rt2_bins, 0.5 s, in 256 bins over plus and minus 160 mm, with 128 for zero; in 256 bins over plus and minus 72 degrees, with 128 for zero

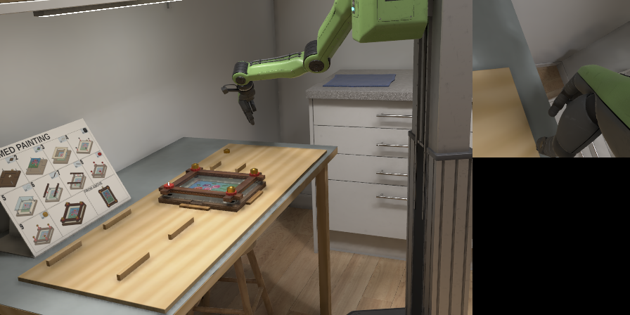R 428 -558 125, -26 6 -96, 14 -98 -10, 20, tips 15 23 124, 15 71 125, 6 43 74, -10 40 66. Base. Camera 442 1563 648, 2 -95 -30, -100 0 -7

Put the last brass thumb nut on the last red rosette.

0 147 135 123 128 131 162 204 128 128 128 128 128 128 128 128 128 128 128 128 128 128 128
